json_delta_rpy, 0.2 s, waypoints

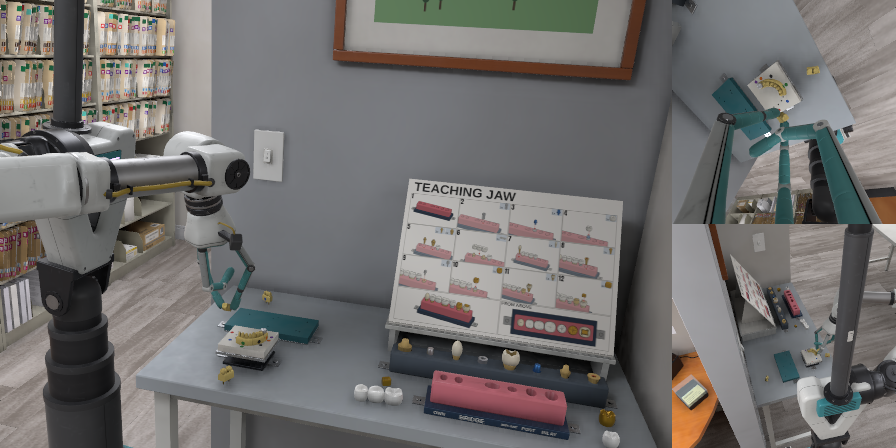R 404 -83 120, 4 27 -96, -86 -49 -17, 31, tips 0 -14 201, -35 -20 145, -10 7 200. Camera 882 -980 579, -28 92 -28, 95 31 6

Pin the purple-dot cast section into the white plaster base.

{"arm": {"position": {"x": 40.7, "y": 34.7, "z": -1.3}, "rotation": {"roll": -35.1, "pitch": 0.7, "yaw": 1.5}, "grip": 0.10, "thumb": {"thumb_x": 0.0, "thumb_y": 5.6, "thumb_z": -1.5}, "index": {"index_x": 0.2, "index_y": -0.2, "index_z": 0.1}, "middle": {"middle_x": 4.8, "middle_y": -6.7, "middle_z": -1.5}}}
